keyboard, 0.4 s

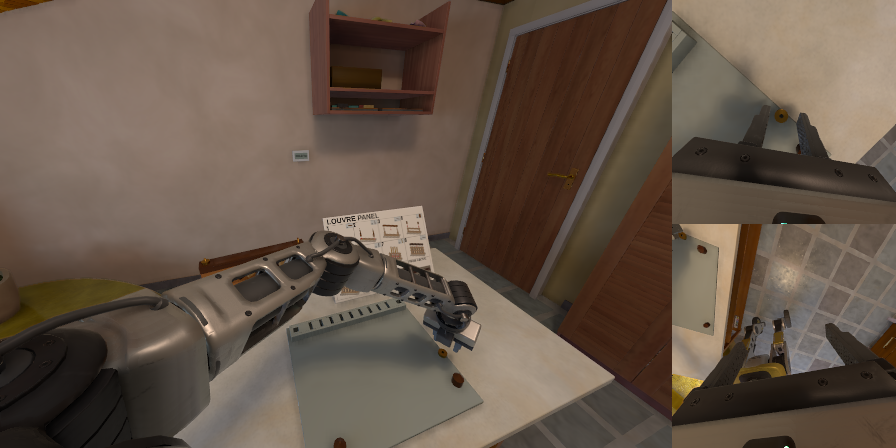R 347 172 -13, 0 100 0, 78 0 -63, 110. L 291 527 404, 22 94 26, 75 0 -66, 38. Base. Head 39 25. Camera 584, 0 42 91, 100 0 0

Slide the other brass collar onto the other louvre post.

L> a1 f14
